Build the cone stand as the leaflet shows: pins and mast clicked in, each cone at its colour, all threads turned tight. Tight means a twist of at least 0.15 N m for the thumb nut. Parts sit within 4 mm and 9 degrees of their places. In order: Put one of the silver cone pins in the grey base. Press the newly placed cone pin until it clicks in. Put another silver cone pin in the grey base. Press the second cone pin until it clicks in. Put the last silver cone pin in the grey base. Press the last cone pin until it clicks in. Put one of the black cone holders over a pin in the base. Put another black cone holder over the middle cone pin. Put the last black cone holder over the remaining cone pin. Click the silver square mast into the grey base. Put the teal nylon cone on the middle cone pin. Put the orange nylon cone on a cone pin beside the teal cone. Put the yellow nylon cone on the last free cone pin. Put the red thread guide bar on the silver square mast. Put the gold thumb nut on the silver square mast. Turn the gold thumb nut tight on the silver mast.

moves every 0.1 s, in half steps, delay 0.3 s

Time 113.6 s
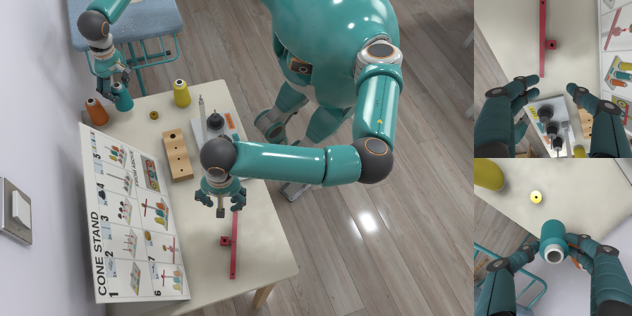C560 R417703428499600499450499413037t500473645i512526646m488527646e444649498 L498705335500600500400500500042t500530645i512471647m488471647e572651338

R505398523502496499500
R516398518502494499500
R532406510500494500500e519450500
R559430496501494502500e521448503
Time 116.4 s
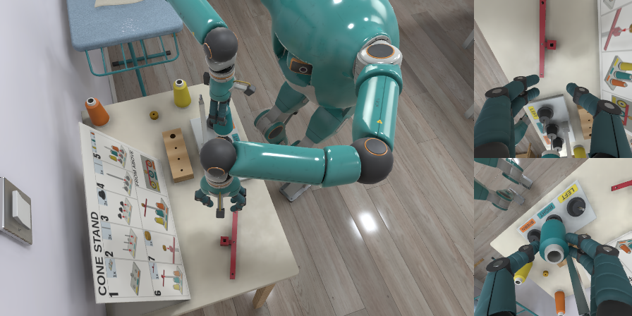C560 R496691396500600500473500404037t500473645i512526646m488527646e463631463 L498705335500600500400500500042t500530645i512471647m488471647e572651338

R498520501
R497536499
R497548499
R500552500
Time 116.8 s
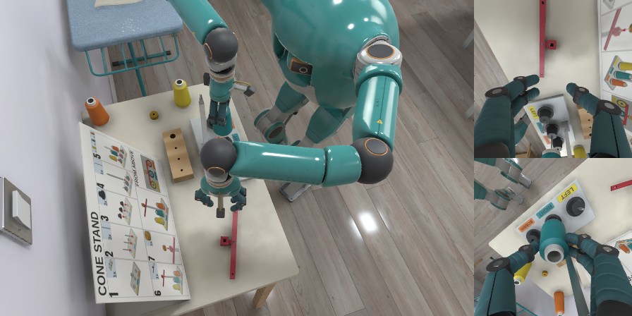C560 R496691396499600499473499404037t500473645i512526646m488527646e463631463 L498705335500600500400500500042t500530645i512471647m488471647e572651338

R500554500e494522494
R500550500e495518496
R500534500
R503520501
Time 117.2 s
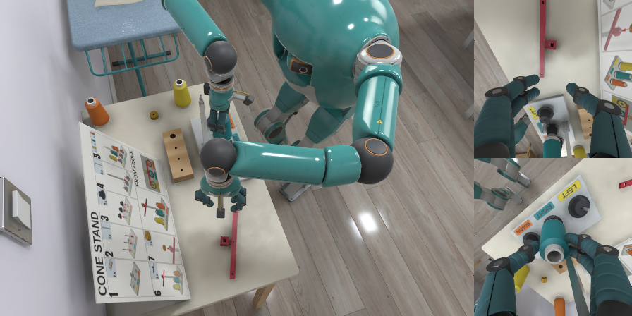C560 R496701396499600500473499404037t500473645i512526646m488527646e461636462 L498705335500600500400500500042t500530645i512471647m488471647e572651338

R500512500
R500510500t500512497i500491498m500490498
Rt500504499i500497499m500497499
Rt500499500i500501500m500501500
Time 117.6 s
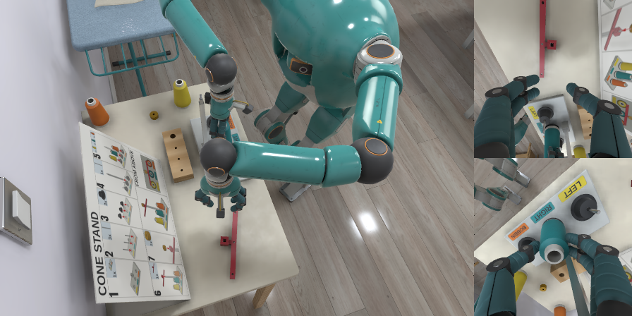C560 R496709396499600500473499404037t500473645i512526646m488527646e461640461 L498705335500600500400500500042t500530645i512471647m488471647e572651338

Rt500498500i500502500m500502500
Rt500497500i500503500m500503500
Ri500503500m500503500
Rt500498500
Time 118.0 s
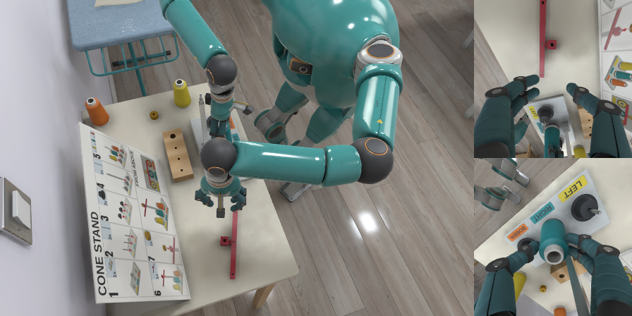C560 R496710396499600499473499404040t500471645i512528646m488528646e461640461 L498705335500600500400500500042t500530645i512471647m488471647e572651338

R500500500i500502500
hold
hold
R500462500t500499500
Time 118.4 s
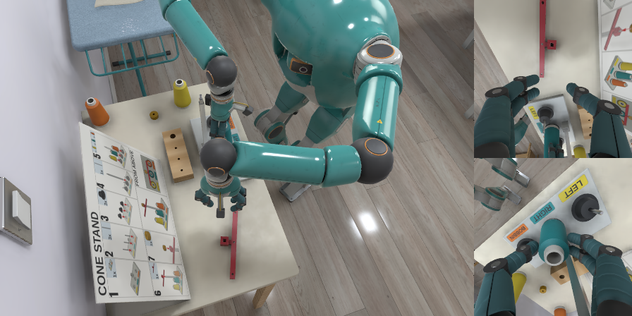C560 R496710396499600499473499404045t500468645i512531646m488531646e461640461 L498705335500600500400500500042t500530645i512471647m488471647e572651338

R502424503t500495500i500505500m500504500
R507406515500496500500t500493500i500507500m500507500e508448521
R510404524501494502500
R515402531499492503500
R513406536501492502500
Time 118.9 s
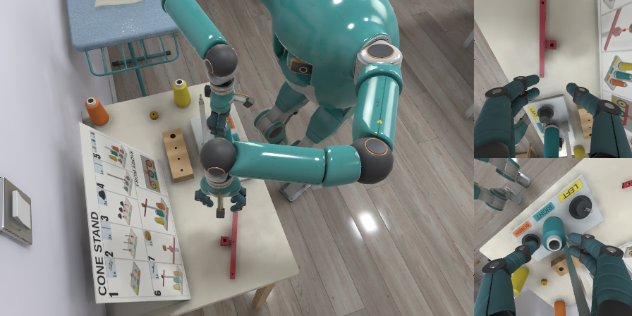C560 R496700397499600499474499404050t500466645i512533646m488533646e461637462 L498705335500600500400500500042t500530645i512471647m488471647e572651338

R494412539501490502500
R469422541502488503500e495466545
R438448537502490503500e485482552
R415474530501490502500
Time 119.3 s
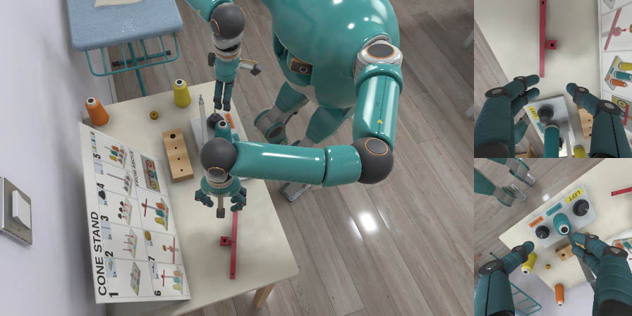C560 R499678404498600499480499402059t500461645i512538646m488538646e463626468 L498705335500600500400500500042t500530645i512471647m488471647e572651338

R403492526501490502500
R400498525499492503500
R400500525499492503500
R400500525500492504500e482512539
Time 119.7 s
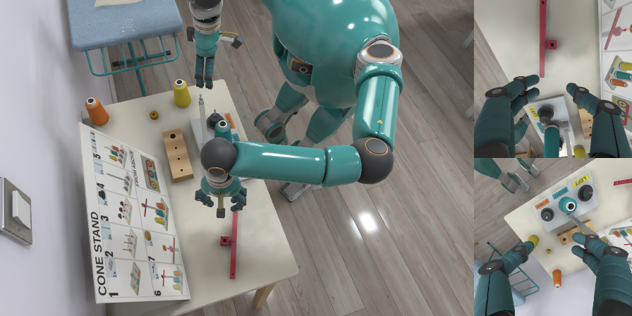C560 R484668412496600499488499401059t500461645i512538646m488538646e459622479 L498705335500600500400500500042t500530645i512471647m488471647e572651338

R399500523500492504500e486510535
R399500523499492503500e486514530
R401500522501490502500e487518525
R402500524502490503500e491514520
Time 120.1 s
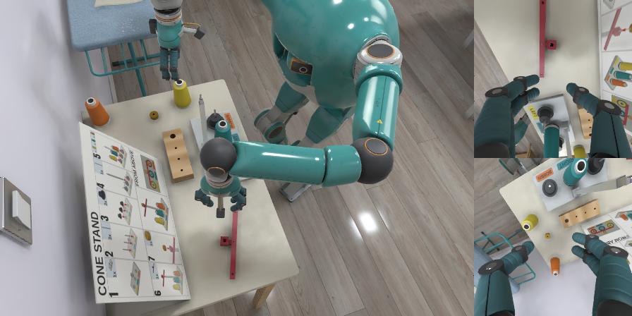C560 R461668418494600499494498400059t500461645i512538646m488538646e454626489 L498705335500600500400500500042t500530645i512471647m488471647e572651338

R402500524500492504500e493508516
R399500523499492503500
R399500523499492503500
R399502523500492504500
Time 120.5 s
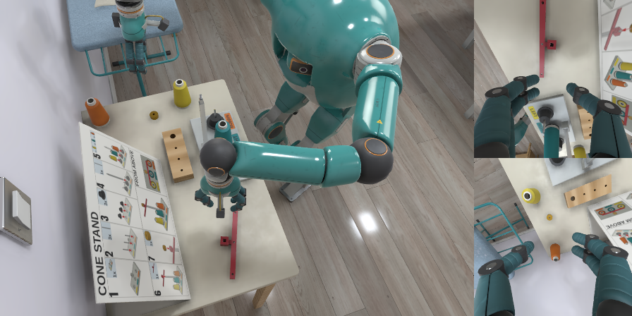C560 R436668424493600499502499400059t500461645i512538646m488538646e451630495 L498705335500600500400500500042t500530645i512471647m488471647e572651338

R402500524500490504500
R402502524500490504500
R404516516500490504500
R413534508500490504500
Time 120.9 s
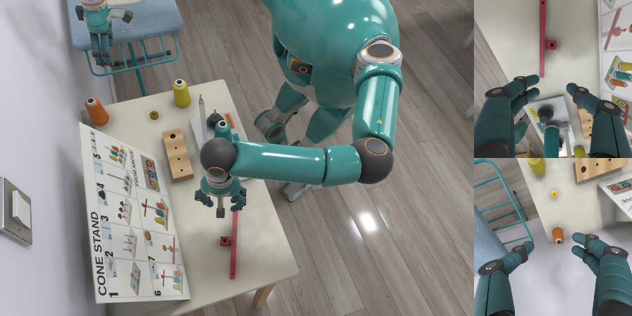C560 R414668430492600498508499400059t500461645i512538646m488538646e450633494 L498705335500600500400500500042t500530645i512471647m488471647e572651338

R436562493500488504500
R463584478499488506500e491534482
R484594467498490504500
R497596464499492503500
